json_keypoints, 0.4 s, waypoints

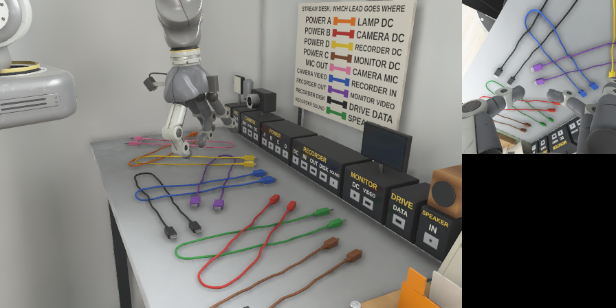R 360 -172 992, 5 -6 -100, 92 39 2, 40, tips 0 -38 163, 30 124 158, 0 25 160, -30 124 158. Base. Camera -112 -824 1267, 62 71 -34, 75 -66 0
{"arm": {"points": [353.5, -164.2, 1111.3, 332.2, -183.3, 991.0, 387.0, -160.2, 992.3], "thumb": [0.0, -38.0, 162.8], "index": [30.3, 123.7, 157.9], "middle": [0.0, 24.8, 160.3], "ring": [-30.3, 123.7, 157.9]}, "base": [0.0, 0.0, 0.000]}

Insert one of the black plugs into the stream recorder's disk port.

{"arm": {"points": [299.5, -228.9, 1049.3, 279.1, -242.3, 929.4, 326.9, -243.0, 930.9], "thumb": [0.0, -27.4, 158.4], "index": [30.3, 124.8, 157.2], "middle": [0.0, 22.1, 159.8], "ring": [-30.3, 124.8, 157.2]}}
